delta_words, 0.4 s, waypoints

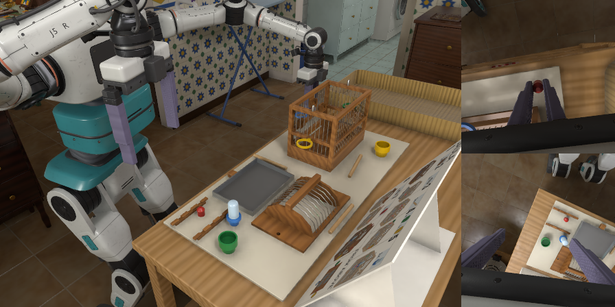R -166 350 595, 0 100 0, 43 0 90, 128. L 257 617 1201, -1 100 0, 67 1 74, 20. Base. Camera 670, -3 55 83, 100 5 0

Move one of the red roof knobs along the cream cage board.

R right 0 L right 1 down 4 tipaway 0 close 20
